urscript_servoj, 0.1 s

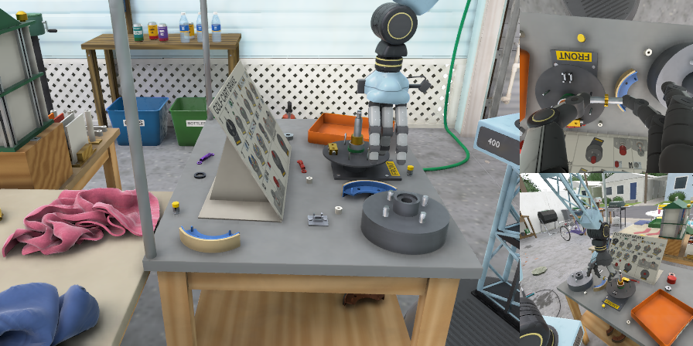R joints 34 8 14 135 -2 37 -83, 458 -148 123, 1 0 -100, 43 90 1, 53, tips 0 -39 176, 30 100 174, 0 37 178, -30 96 176. Torso joints 449. Base. Camera 1135 708 555, -35 -83 -44, -92 39 -1
servoj([0.5949, 0.1325, 0.2473, 2.3580, -0.0398, 0.6449, -1.4453])
rq_move(167)
set_thumb([0.000, -0.039, 0.176])
set_index([0.030, 0.100, 0.174])
set_middle([0.000, 0.037, 0.178])
set_ring([-0.030, 0.096, 0.176])
set_torso([0.449])
set_base([0.000, 0.000, 0.0000])

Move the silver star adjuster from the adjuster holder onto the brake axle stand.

servoj([0.6714, 0.0951, 0.2028, 2.3828, -0.0254, 0.6629, -1.5749])
rq_move(192)
set_thumb([0.000, -0.029, 0.174])
set_index([0.030, 0.096, 0.175])
set_middle([0.000, 0.022, 0.175])
set_ring([-0.030, 0.095, 0.177])
